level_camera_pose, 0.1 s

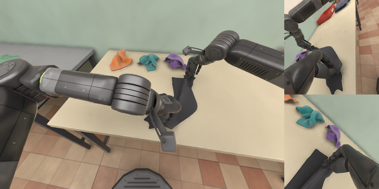R 261 332 436, 0 100 -2, 8 2 100, 0, tips 13 40 124, 23 51 126, 3 52 126, -13 47 122, -28 49 109. L 91 333 165, 6 100 3, -88 7 -46, 0, tips 14 -40 124, 21 -51 126, 5 -49 126, -13 -47 122, -28 -49 109. Base. Head 0 34. Camera 397, 0 75 66, 100 0 0
R565583359500600498508502600000t500500500i500500500m500500500r500500500l500500500 L523583291506600503412507454000t500500500i500500500m500500500r500500500l500500500 B500500500 E500500

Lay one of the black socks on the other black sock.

R562586361500600498508502600000t506534482i496480490m502490494 L520586293t505466482i498522489m499511494r500499500l500499500
